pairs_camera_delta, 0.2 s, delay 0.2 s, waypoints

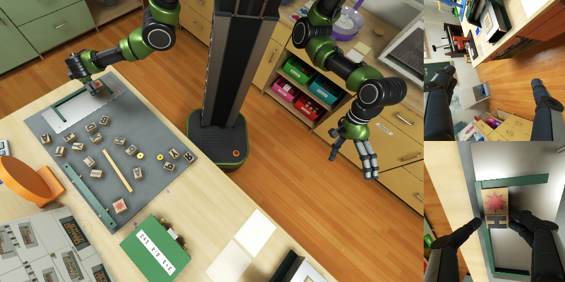R -577 -256 963, -21 31 93, 69 72 -9, 46, tips 0 -31 145, 12 32 147, -12 32 147. L 432 75 642, 8 96 26, -19 -24 95, 126, tips 0 75 145, 12 -74 147, -12 -74 147. Base. Camera 869, 10 -41 -91

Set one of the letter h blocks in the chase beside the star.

R: position x=+2 y=+1 z=-2 rotation rx=+0.1 ry=+0.0 rz=+0.0 grip=-1 thumb thumb_x=+0 thumb_y=+0 thumb_z=+0 index index_x=+0 index_y=-2 index_z=+0 middle middle_x=+0 middle_y=-2 middle_z=+0 | L: position x=+0 y=+0 z=+0 rotation rx=+0.6 ry=-0.2 rz=+0.0 index index_x=+0 index_y=+0 index_z=+0 middle middle_x=+0 middle_y=+0 middle_z=+0 | base forward=+0 left=+0 turn_left=+0.0
